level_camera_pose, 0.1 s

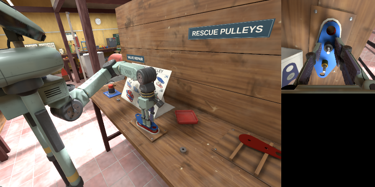R 12 410 532, 0 100 0, -69 0 -73, 31. Base. Camera 467, -4 42 91, 100 8 0
R503602383500600500431500427031 B500500500

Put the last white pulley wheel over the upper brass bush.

hold
